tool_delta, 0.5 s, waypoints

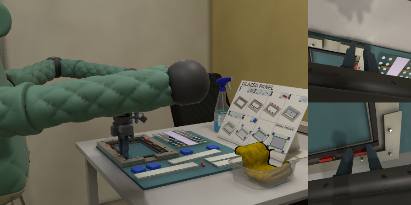R -131 438 1316, 0 100 0, 44 0 -90, 29. L -109 382 1626, 0 100 0, 90 0 44, 18. Camera 476, -1 18 98, 100 3 0

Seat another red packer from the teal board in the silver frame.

R500501502500500502515 L500500500
